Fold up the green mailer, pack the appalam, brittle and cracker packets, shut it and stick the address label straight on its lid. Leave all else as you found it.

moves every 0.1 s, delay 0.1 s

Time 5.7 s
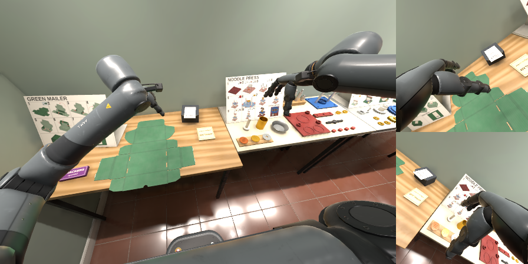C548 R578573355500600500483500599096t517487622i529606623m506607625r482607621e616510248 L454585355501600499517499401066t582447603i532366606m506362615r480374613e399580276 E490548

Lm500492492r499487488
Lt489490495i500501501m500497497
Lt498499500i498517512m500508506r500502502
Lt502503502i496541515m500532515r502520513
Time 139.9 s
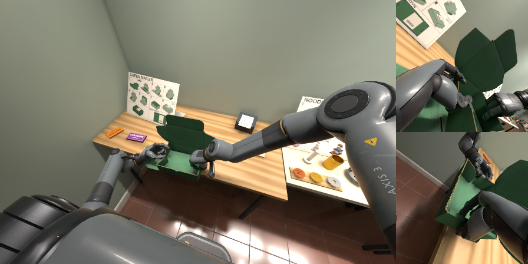C546 R505652333515599504410512542003t515532623i524557623m506545558r486542557e571536294 L460646350597497476476502403016t521474623i526428625m506456573r487459566e420618257 E518547

hold
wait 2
Rt502507498
hold
hold
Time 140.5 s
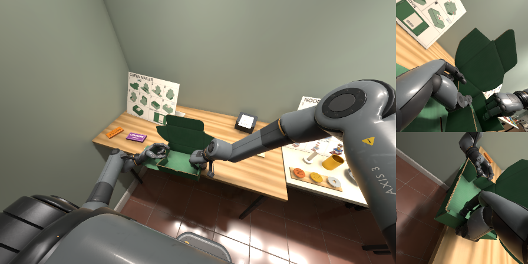C546 R505652333516599504410513542002t516532623i524555623m506545558r486542557e570536294 L460646350597497476476502403016t521474623i526428625m506456573r487459566e419618257 E518547

hold
hold
hold
hold
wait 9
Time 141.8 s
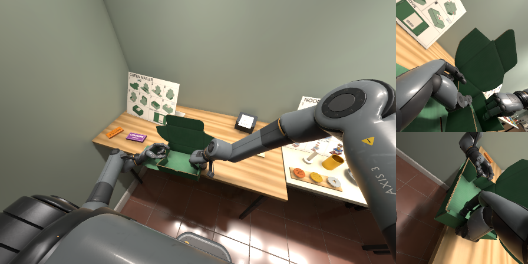C546 R505653333516599504410513542002t516532623i524555623m506545558r486542557e570536294 L460646350597497476476502403016t521474623i526428625m506456573r487459566e419618257 E518547

hold
hold
hold
hold
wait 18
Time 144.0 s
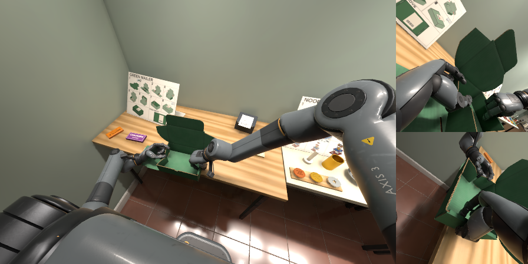C546 R505653333516599504410513542002t516532623i524555623m506545558r486542557e570536294 L460646350597497476476502403016t521474623i526428625m506456573r487459566e419618257 E518547

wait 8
Rt502506498i500501500m500500503
Rt502502499i501505501m500500508r500499503
Rt501496500i501510502m500499513r500498506
Rt501493501i501512502m500499512r500498507
Rt501493501m500499512r500498505
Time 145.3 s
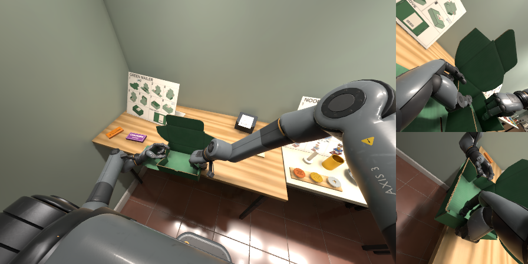C546 R505653333516599504410513542008t516529623i525563624m506544560r487541561e570536294 L460646350597497476476502403015t521474623i526428625m506456573r487459566e420618257 E518547

Rm500500512r500499504
Rt500498500m500500513r500500504
Rm500501515r500500504
Rm500502516r500501505
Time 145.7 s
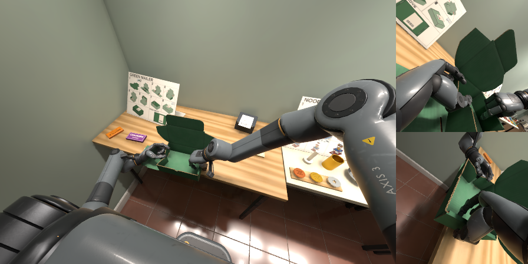C546 R505652333516599504410512543016t517523624i526569625m506543563r487539564e570535294 L460646350597497476476502403015t521474623i526428625m506456573r487459566e420618257 E518547

Rm500503516
Rm500503517r500502504
R504516499m500504517
R505513499t500496500i500504500m500504516
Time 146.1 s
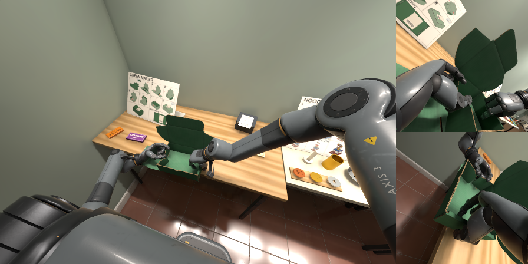C546 R505652333516599505410512543016t517523624i526569625m506543567r487540567e570535295 L460646350597497476476502403016t521474623i526428625m506456573r487459566e420618257 E518547

R505498498t500491500i501509500m500501502r500501505
R505485498m500498495r500499506
R504477500m500498494r500499503
R501472501m500498495r500499499
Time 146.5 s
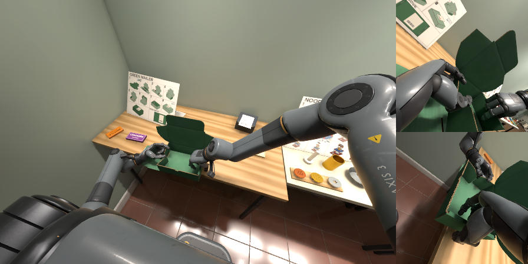C546 R506648331516599503410513542029t517516624i526577625m506545578r487541570e571530292 L460646349597497476476502403016t520475623i526429625m506456573r487459566e419618256 E518547

R501474501500500501500r500499497
R503479502501500504500
R510489504502500509500
R518497505504500512500
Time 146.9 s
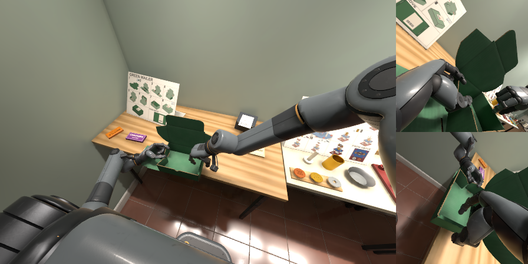C546 R507637332511599504410508542030t517514624i526578625m506543575r487540567e580526289 L460646350597496476476502403016t520475623i526429625m506456573r487459566e420618256 E518547

R521501505505500513500
R517503504504500512500
R509503503502500507500
R502502503
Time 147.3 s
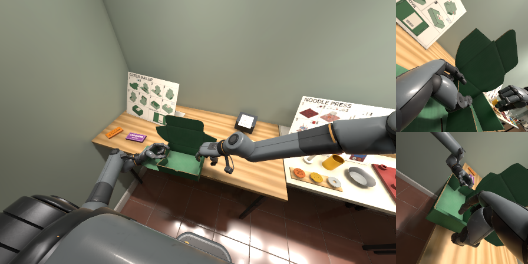C546 R513637333495599510410491542030t517514624i526578625m506543575r487540567e597539283 L459646349597497476476502403017t520476623i526429625m506456573r487459566e419618256 E518547

hold
hold
hold
R501500501 L499498500
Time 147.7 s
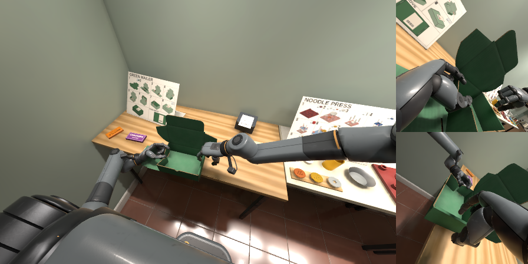C546 R514638333493599511410489542030t517514624i526578625m506543575r487540567e600541282 L460646350597497476476502403016t520475623i526429625m506456573r487459566e419618256 E518547

R500498501 L499490500
L499484500
L500483499t499502500m500500502r500501501
L500489499t500502500
